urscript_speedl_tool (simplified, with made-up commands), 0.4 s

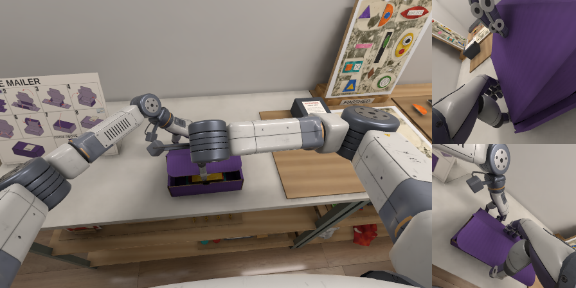R -38 484 320, 1 100 -5, -11 5 99, 88, tips 15 -6 124, 21 97 125, 4 97 125, -12 97 122, -28 97 106. L -105 602 457, -1 100 0, -99 -1 -11, 40, tips 15 -19 125, 21 -74 126, 4 -74 125, -12 -75 122, -27 -77 109. Base. Head -6 52. Camera 1501, 0 79 62, 100 0 0

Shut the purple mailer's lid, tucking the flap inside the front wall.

right: speedl(in_tool([0.001, 0.013, 0.054, -0.57, 0.01, -0.01]), a=5)
right: rq_move(60)
right: set_thumb([0.002, 0.005, 0.002])
right: set_index([0.000, 0.000, 0.000])
right: set_middle([0.000, -0.003, 0.001])
right: set_ring([0.000, 0.000, 0.000])
right: set_little([0.000, 0.000, 0.000])
left: speedl(in_tool([0.000, 0.000, 0.000, 0.00, 0.00, 0.00]), a=5)
left: rq_move(148)
left: set_thumb([0.000, 0.000, 0.000])
left: set_index([0.000, 0.000, 0.000])
left: set_middle([0.000, 0.000, 0.000])
left: set_ring([0.000, 0.000, 0.000])
left: set_little([0.000, 0.000, 0.000])
set_base([0.000, 0.000, 0.000])
set_head([0.00, 0.00])
